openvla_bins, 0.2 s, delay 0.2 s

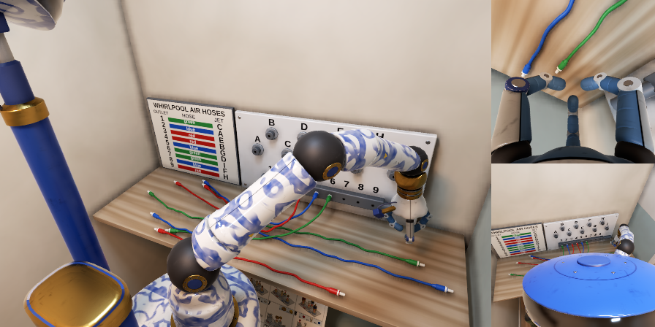R 462 200 929, 22 82 52, 29 -57 77, 26, tips 0 -21 132, 18 11 132, -19 11 133. Base. Camera 1655, -7 -86 -50

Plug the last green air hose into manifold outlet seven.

128 129 129 127 131 129 47 128 128 128 128 128 128 128 128 128 128 128 128
